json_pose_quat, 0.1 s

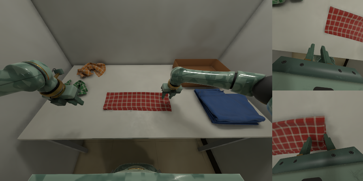R 533 -212 49, 7 4 -100, 3 -100 -3, 42. L 397 281 183, 20 -9 -98, -2 -100 9, 22. Base. Head 0 49. Camera 151 0 554, 66 0 -75, 0 -100 0
{"right": {"position": [0.533, -0.212, 0.049], "rotation": [0.017, -0.999, -0.016, -0.038], "gripper": 0.042}, "left": {"position": [0.397, 0.281, 0.183], "rotation": [0.043, 0.994, -0.003, 0.102], "gripper": 0.022}, "base": [0.000, 0.000, 0.000], "head": [-0.001, 0.850]}

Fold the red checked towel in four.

{"right": {"position": [0.532, -0.213, 0.049], "rotation": [0.017, -0.999, -0.016, -0.041]}}
